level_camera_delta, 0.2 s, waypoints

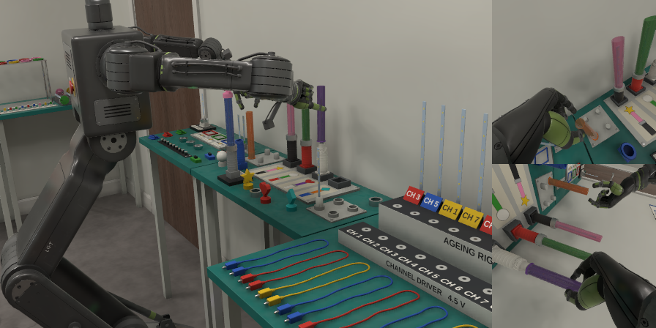R 194 373 1662, 87 41 27, -30 0 95, 10, tips 15 29 124, 15 63 126, 7 45 63, -10 43 56, -22 42 51. L -13 408 1920, 9 98 -19, -91 0 -42, 21, tips 15 -21 125, 16 -71 126, 6 -43 75, -10 -40 66, -21 -39 60. Base. Camera 1352, -2 31 95, 100 6 0

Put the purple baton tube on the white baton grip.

R501502499503500500490t500509498i501492497m500500500r500499500l501500500 L500500500t500500500i500500500m500500500r500500500l500500500 B500500500
